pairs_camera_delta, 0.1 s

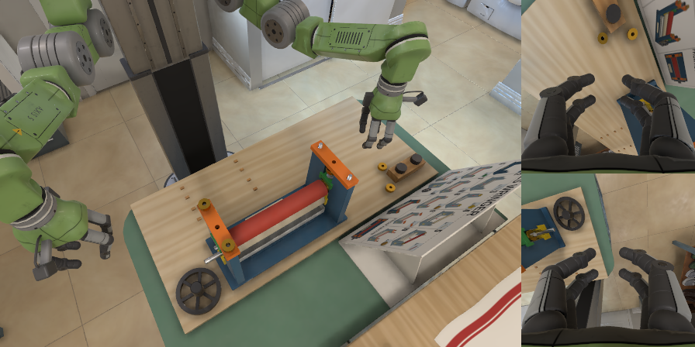R -309 136 563, 3 55 84, -94 30 -16, 33, tips 18 -25 147, 18 24 146, -18 24 147, -18 -24 146. L 289 -97 820, 0 62 78, -6 78 -62, 38, tips 18 27 146, 18 -27 147, -18 -27 147, -18 28 147. Base. Camera 800, -3 -55 -83

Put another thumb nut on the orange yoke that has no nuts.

R: position x=+0 y=+0 z=+0 rotation rx=+0.1 ry=+0.0 rz=+0.0 grip=-1 thumb thumb_x=+0 thumb_y=+0 thumb_z=+0 index index_x=+0 index_y=+0 index_z=+0 middle middle_x=+0 middle_y=+0 middle_z=+0 ring ring_x=+0 ring_y=+0 ring_z=+0 | L: position x=+33 y=+18 z=+40 rotation rx=+3.0 ry=+3.9 rz=+3.9 grip=+1 thumb thumb_x=+0 thumb_y=+0 thumb_z=+0 index index_x=+0 index_y=+1 index_z=+0 middle middle_x=+0 middle_y=-1 middle_z=+0 ring ring_x=+0 ring_y=+0 ring_z=+0 | base forward=+0 left=+0 turn_left=+0.0
